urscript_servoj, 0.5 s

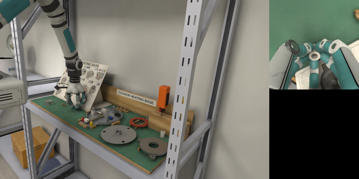R joints -20 44 110 0 27 20, 521 164 39, 0 0 -100, 100 -1 0, 16, tips 0 -14 147, 15 -4 146, 10 14 147, -10 13 147, -14 -5 147. Torso joints 839. Base. Camera -56 -703 451, 77 58 -28, 62 -78 6
servoj([-0.3404, 0.7615, 1.9134, -0.0023, 0.4683, 0.3529])
rq_move(230)
set_thumb([0.000, -0.014, 0.147])
set_index([0.015, -0.004, 0.146])
set_middle([0.010, 0.014, 0.147])
set_ring([-0.010, 0.013, 0.147])
set_little([-0.014, -0.005, 0.147])
set_torso([0.839])
set_base([0.000, 0.000, 0.0000])

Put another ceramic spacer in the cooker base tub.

servoj([-0.2016, 0.6006, 1.9951, -0.0010, 0.5435, 0.0841])
rq_move(254)
set_thumb([0.000, -0.007, 0.144])
set_index([0.006, -0.003, 0.142])
set_middle([0.004, 0.006, 0.142])
set_ring([-0.003, 0.004, 0.142])
set_little([-0.005, -0.001, 0.142])
